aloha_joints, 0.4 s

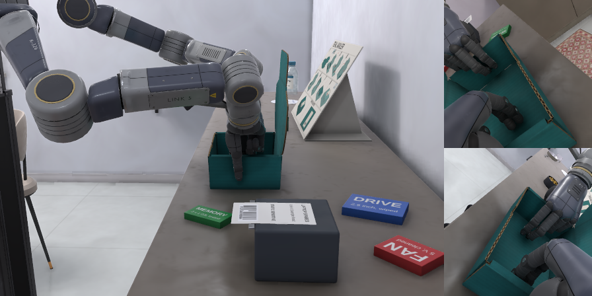R joints 38 58 -65 61 89 -84 -79, 542 -173 38, 2 5 -100, -2 100 5, 11, tips 14 30 125, 24 56 125, 6 57 124, -10 42 56, -21 41 53. L joints 21 68 -87 61 100 -59 -60, 537 8 18, 1 0 -100, -2 100 0, 64, tips 15 -6 125, 23 -86 126, 7 -84 126, -10 -40 66, -21 -39 59. Torso joints 622. Base. Camera 592 -1119 342, -8 96 -26, 100 8 -1
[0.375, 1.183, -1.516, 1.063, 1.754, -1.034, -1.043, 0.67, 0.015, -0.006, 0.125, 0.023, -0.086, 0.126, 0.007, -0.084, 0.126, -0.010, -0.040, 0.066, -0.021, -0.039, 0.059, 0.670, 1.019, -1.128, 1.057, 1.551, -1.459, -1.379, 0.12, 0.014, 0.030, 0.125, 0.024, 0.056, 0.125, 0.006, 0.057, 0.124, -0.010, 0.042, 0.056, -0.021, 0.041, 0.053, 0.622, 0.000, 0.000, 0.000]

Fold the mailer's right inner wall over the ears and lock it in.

[0.362, 1.183, -1.528, 1.051, 1.742, -1.037, -1.041, 0.69, 0.015, -0.006, 0.125, 0.023, -0.087, 0.126, 0.007, -0.088, 0.127, -0.010, -0.040, 0.065, -0.022, -0.039, 0.060, 0.658, 1.001, -1.127, 0.997, 1.561, -1.468, -1.399, 0.00, 0.016, 0.039, 0.123, 0.023, 0.055, 0.124, 0.006, 0.057, 0.124, -0.010, 0.043, 0.058, -0.021, 0.041, 0.053, 0.622, 0.000, 0.000, 0.000]
